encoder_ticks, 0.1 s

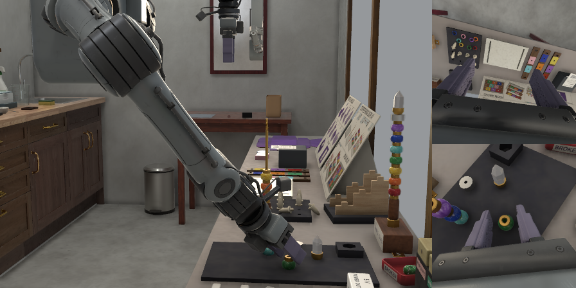R joints 64 61 -118 105 5 -12 -112, 462 -221 842, 52 49 -70, 69 -73 0, 42. L joints 17 131 -8 130 -71 37 127, 295 445 1233, 0 0 -100, 0 100 0, 94. Torso joints 656. Base. Camera 409 -1334 1242, -9 98 -15, 100 9 0
2776,2745,702,3241,2106,1917,774,42,2244,3541,1956,3525,1238,2473,3491,94,656,0,0,2048

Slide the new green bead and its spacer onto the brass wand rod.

2764,2735,702,3224,2117,1923,771,42,2244,3541,1956,3526,1238,2473,3491,94,656,0,0,2048
